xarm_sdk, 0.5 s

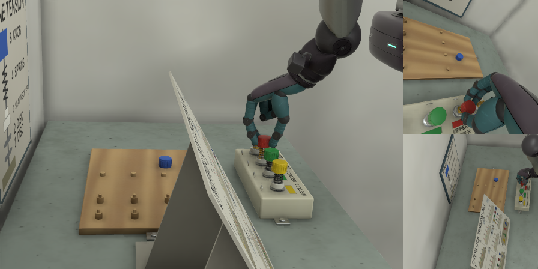R 342 2 80, 0 0 -100, 82 -57 0, 17, tips 14 30 124, 24 61 125, 5 62 125, -10 43 56, -22 42 51. Base. Camera 510 1062 423, -4 -95 -30, -100 3 5
arm.set_servo_cartesian([342.3, 1.7, 80.1, -180.0, 0.0, 55.1])
arm.set_gripper_position(148)
arm.move_thumb(14.4, 29.7, 124.2)
arm.move_index(23.8, 61.1, 125.3)
arm.move_middle(5.2, 61.8, 125.4)
arm.move_ring(-10.0, 42.6, 56.0)
arm.move_little(-21.9, 41.7, 50.7)
base.move(0.0, 0.0, 0.0)

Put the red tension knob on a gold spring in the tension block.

arm.set_servo_cartesian([343.4, 1.9, 79.1, -180.0, 0.1, 114.7])
arm.set_gripper_position(236)
arm.move_thumb(13.9, 24.7, 124.5)
arm.move_index(23.8, 65.9, 125.4)
arm.move_middle(5.2, 67.1, 125.4)
arm.move_ring(-10.1, 42.8, 55.9)
arm.move_little(-21.2, 40.9, 51.4)
base.move(-0.1, 0.1, 0.0)
